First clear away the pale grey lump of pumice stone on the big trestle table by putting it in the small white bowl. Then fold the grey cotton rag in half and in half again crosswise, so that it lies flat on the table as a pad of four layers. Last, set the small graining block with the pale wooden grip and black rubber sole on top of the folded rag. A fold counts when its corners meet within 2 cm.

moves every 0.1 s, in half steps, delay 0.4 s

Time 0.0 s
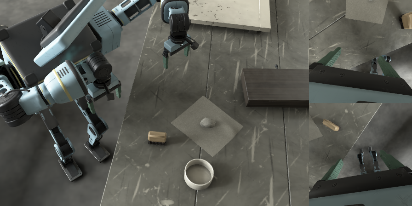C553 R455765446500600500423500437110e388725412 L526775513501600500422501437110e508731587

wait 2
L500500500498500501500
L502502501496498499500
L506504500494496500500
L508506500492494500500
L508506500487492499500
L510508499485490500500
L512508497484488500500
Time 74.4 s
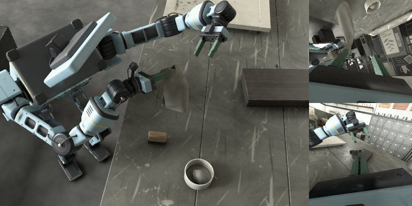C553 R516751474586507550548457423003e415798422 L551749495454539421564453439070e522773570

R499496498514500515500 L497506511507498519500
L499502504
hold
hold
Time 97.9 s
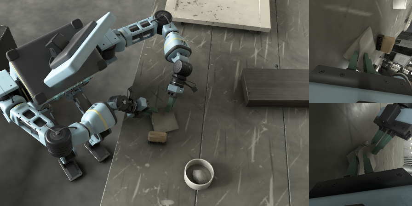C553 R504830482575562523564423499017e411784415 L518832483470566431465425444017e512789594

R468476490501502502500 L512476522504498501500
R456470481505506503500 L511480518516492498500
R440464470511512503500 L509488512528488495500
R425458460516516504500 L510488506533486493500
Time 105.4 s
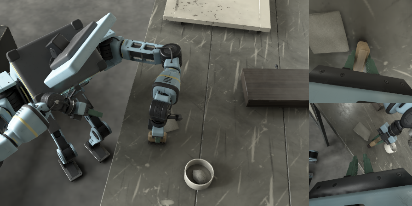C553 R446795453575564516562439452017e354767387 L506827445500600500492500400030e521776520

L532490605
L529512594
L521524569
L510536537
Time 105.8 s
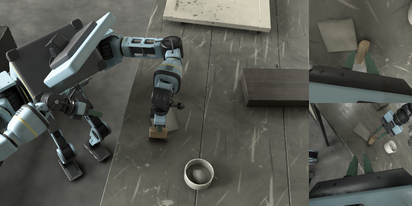C553 R446794453575564516562439451017e354767387 L508817452501600499492500400031e523771528

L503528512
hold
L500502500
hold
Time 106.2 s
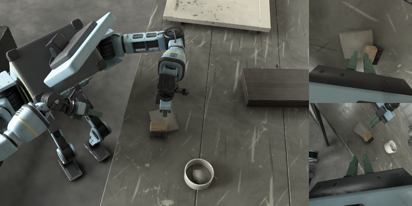C553 R446795454575564516562439452017e354767387 L515819472500600499492499400018e526774547

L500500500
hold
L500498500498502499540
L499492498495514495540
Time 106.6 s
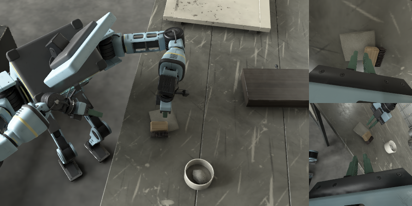C553 R446795454575564516562439452017e354767387 L515822472500600500492500400018e526776549

L498486499489526490540
L495486497486536485540
L495490497483542484540
L495494497483544484540
L495496495483544482531
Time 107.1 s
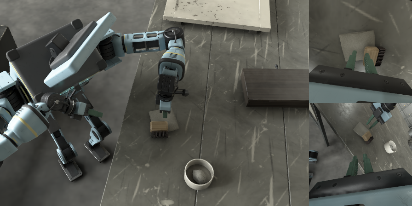C553 R446795454575564516562439452017e354767387 L515821472502600498488498401032e526776549

L495496495483544482500
L495498495483544484500e495502536
L493500496481544484500
L493500496481544484500
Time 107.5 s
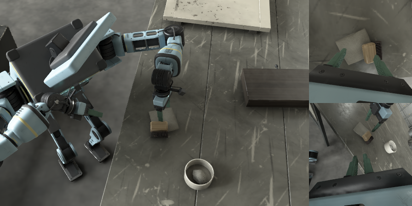C553 R446795453575564516562439452017e354767387 L514819472510598485459490409089e526777554

L493502496483542484500
L493504496483542482500
L491504496481544482500
L491506496481544484500
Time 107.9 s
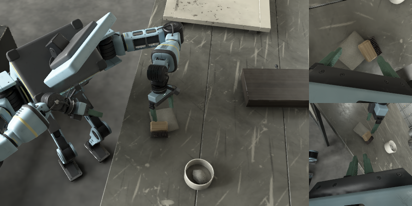C553 R446795453575564516562439451017e354767387 L512818471515593468430487430106e525778562

L491506496483544484500
L491506496483542484500
L489506497486536485500
L493506498489528489500
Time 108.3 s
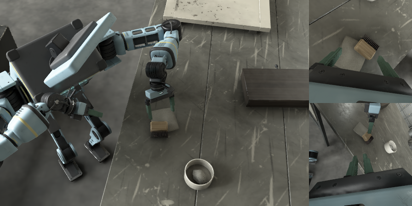C553 R446795453575564516562439452017e354767387 L510819470513586451410490458106e523782571

L496506499494516493500
L498502501
hold
hold
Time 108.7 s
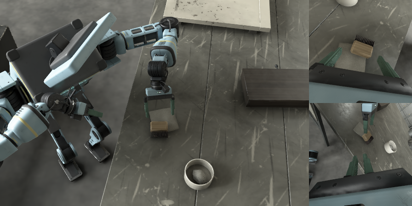C553 R446795454575564516562439452017e354767387 L508820469506578438401498488106e521785578

L501516489
L501534479
L499544473
L499544473e510504477
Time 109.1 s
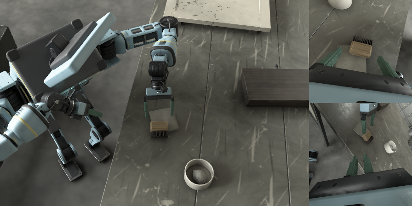C553 R446795453575564516562439451017e354767387 L507820469504577436400501495106e520786580

L500536475
L501524479
L501516489
hold
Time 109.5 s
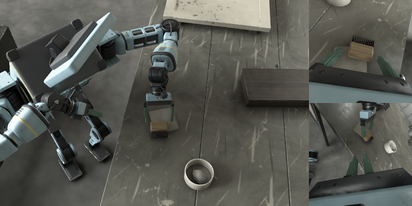C553 R446795453575564516562439452017e354767387 L507827465504577436400500495106e522787576

hold
L500498500500500500460
L500500500500500500460
L500500500500500500466
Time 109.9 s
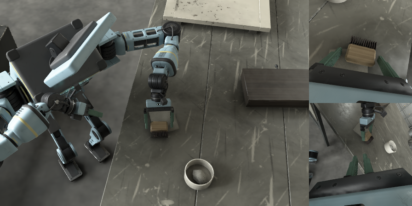C553 R446795453575564516562439452017e354767387 L507832461504577436400500495106e523788572

hold
hold
hold
L500478500
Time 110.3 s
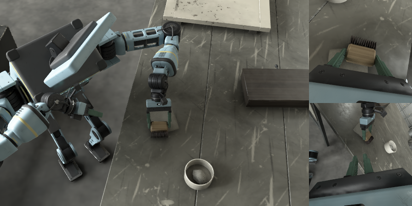C553 R446795453575564516562439452017e354767387 L507832461504577436400500495082e523788572

L500456500
L502448501505498503500
L505452503510496506500
L505466505522490511500
L505480509533484516500
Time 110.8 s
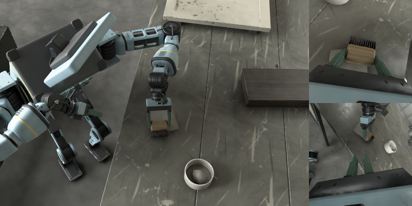C553 R446795453575564516562439451017e354767387 L507829461504577436400500495080e523787572

L503486510538482517500
L503488512538484517500e508470446
Re500500500 L506488513540484516500e504470445
L507490512540482516500e502474446
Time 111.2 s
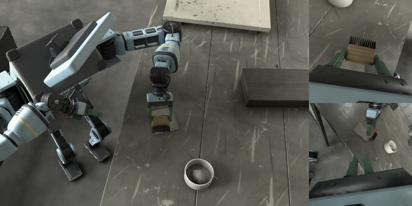C553 R446795454575564516562439452017e354767387 L508821462502584446401495489080e524784568

L505494511540482518500
L505494511538482519500
L507496512538482517500
L507498512538484517500
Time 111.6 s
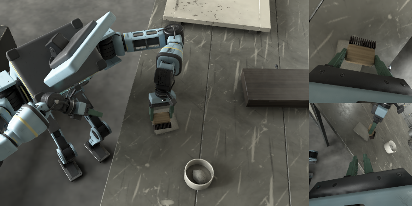C553 R446795454575564516562439451017e354767387 L510818465496596472404489474080e526778557

L507502511538484517500
L505506511540484516500
L506508513540482516500e493498450
L507508512538482517500e491492453
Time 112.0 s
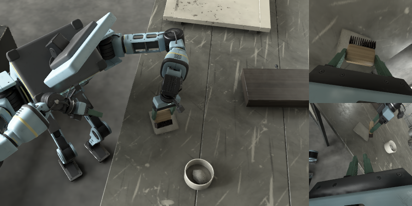C553 R446795454575564516562439452017e354767387 L511818468486599499411486457080e526775546

Re500500500 L507508511538484517500e488484454
L506510509538484517500e485482450
L506508509535484513500e485484452
L506504507528488511500e486490464
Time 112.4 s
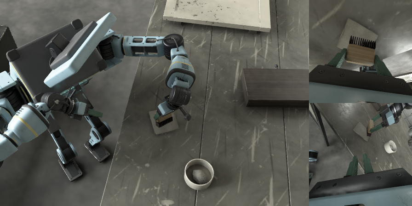C553 R446795453575564516562439451017e354767387 L513819470472593524419490442080e525774535

L503502503514494507500e492496479
L501502502505498503500
hold
hold
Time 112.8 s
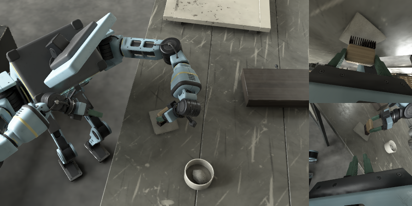C553 R446794453575564516562439452017e354767387 L514820472458579543427498431080e522771525

L498508501
L498514501
L499518502
L499516502
L499510502
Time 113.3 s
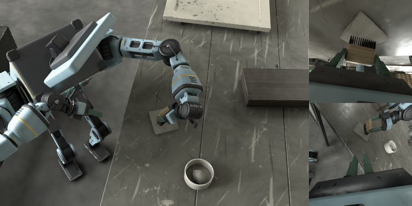C553 R446795454575564516562439452017e354767387 L514821473455577546428500430080e521771522

hold
hold
hold
L500502500
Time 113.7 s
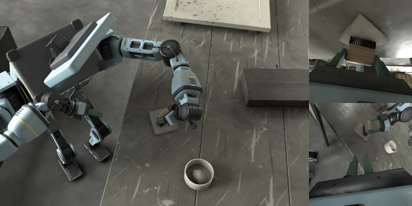C553 R446795453575564516562439452017e354767387 L514824473455577546428500430080e521772523

L500504500
hold
L500502500500500500510
hold
hold
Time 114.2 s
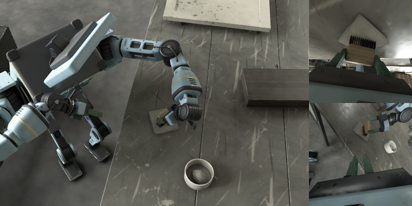C553 R446795453575564516562439452017e354767387 L514825473455577546428500430080e522773523

hold
L500500500502500499515
hold
hold
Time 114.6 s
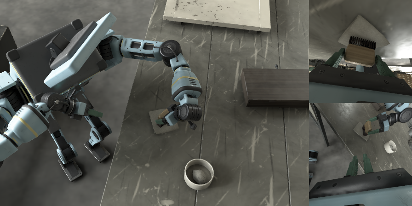C553 R446795453575564516562439451017e354767387 L514825473455577546428499430090e522773523

hold
hold
hold
L502496499
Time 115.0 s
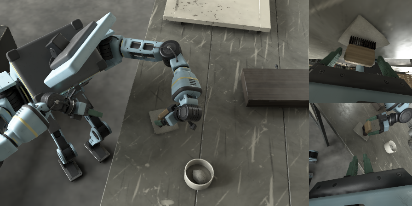C553 R446795453575564516562439451017e354767387 L514825473455576546428500430105e522773522

L507480494
L513460486e488474485
L521444484498500501500e477444475
L526438489495498497500e472426479
L537446509488494487500e486436518
L548458531482490478500e507460564
L556464547479488475500e518480590
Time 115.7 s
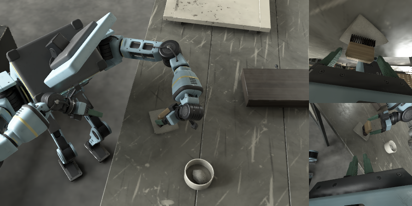C553 R446795454575564516562439452017e354767387 L515821472455576546428500430105e521771521

L557466549478486473500e517488595
L556468547478486471500e513496596
L554468548478488473500e510504591
L549472543482490478500e504504576
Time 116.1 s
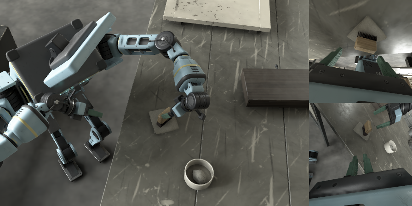C553 R446795453575564516562439451017e354767387 L523810473460583538431500427105e518758525

L538478533485492483500e502506555
L521488517491496490500
hold
hold
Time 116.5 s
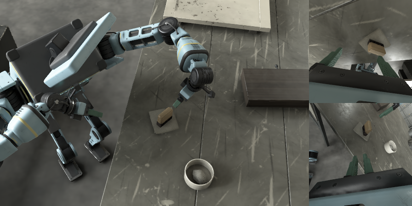C553 R446795453575564516562439451017e354767387 L534803482474594522438501422105e521757545

L500500500
hold
hold
hold
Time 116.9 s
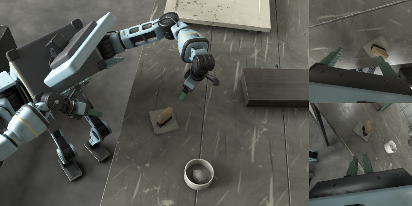C553 R446795454575564516562439452017e354767387 L541799488483598512442499419105e521758552

hold
hold
hold
hold
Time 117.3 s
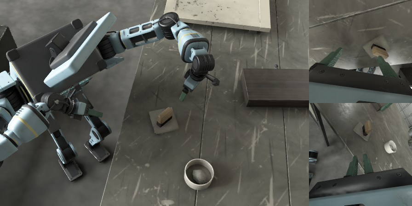C553 R446795454575564516562439452017e354767387 L541799488483598512442500419105e521758552

hold
hold
hold
hold
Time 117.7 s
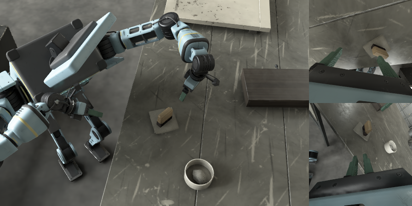C553 R446795454575564516562439452017e354767387 L541799488483598512442500419105e521758552

done
